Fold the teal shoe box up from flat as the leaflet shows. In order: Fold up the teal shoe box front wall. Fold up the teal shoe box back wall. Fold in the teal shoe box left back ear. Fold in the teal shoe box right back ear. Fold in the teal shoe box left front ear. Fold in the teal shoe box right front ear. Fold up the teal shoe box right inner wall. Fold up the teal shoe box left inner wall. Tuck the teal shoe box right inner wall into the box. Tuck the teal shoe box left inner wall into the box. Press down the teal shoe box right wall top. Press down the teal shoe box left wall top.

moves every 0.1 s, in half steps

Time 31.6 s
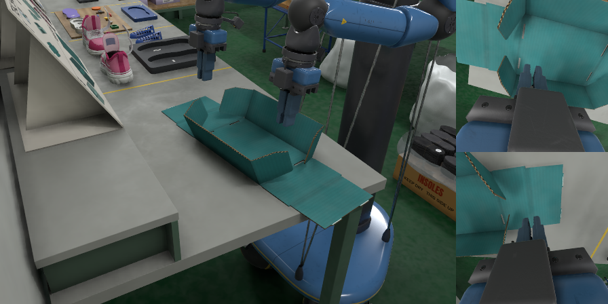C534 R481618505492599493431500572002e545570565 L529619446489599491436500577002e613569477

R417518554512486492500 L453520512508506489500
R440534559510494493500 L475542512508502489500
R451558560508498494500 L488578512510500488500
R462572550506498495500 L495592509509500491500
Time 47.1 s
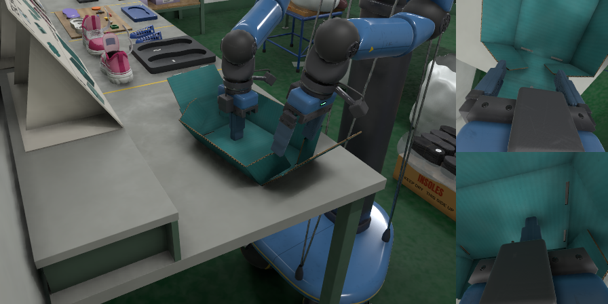C534 R505643470500600500438500578000e534567542 L533621429479597509571508570093e605570475

L497518526492506484500
L497518526493510481480
L496516524494512478500
R501512502 L495514522497510479500
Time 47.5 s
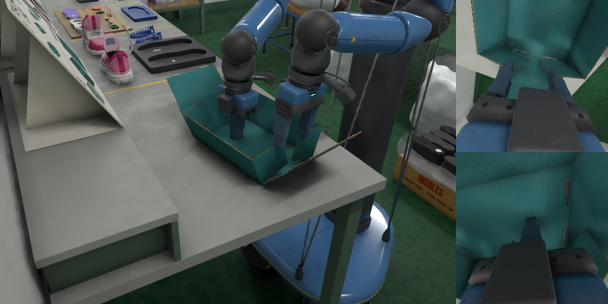C534 R505643470500600500438500578000e534567542 L533621434491600503576505565067e605570474

R501484502 L498516514499506485500
R497452504500500500500
R490418507496500504500
R485404519495500507514
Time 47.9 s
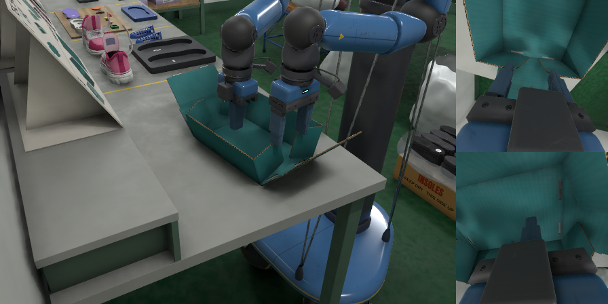C534 R505633471499600499438500578000e535568545 L532621436497600502578501563067e603570473

R477406529494500510507
R467418536493500512517
R458430550491500513500
R448440561491500513521
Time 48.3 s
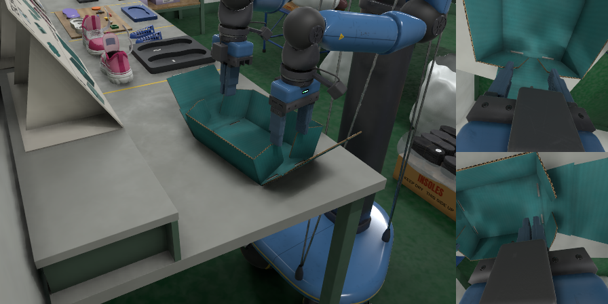C534 R498614479490599492437500578004e538570554 L532621436497600502578501563067e603570473

R440454572492500511500
R435470577494500510532
R430484584
R423494592501500502514
